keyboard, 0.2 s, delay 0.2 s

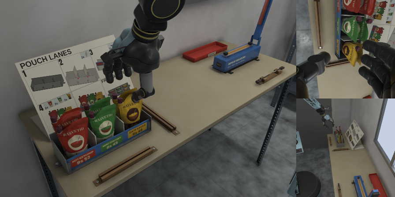R -54 345 577, -26 91 32, -57 -41 71, 59, tips 0 -42 176, 30 40 178, 0 40 178, -30 40 178. Base. Camera 642, 0 56 83, 100 0 0

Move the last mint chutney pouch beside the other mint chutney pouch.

-
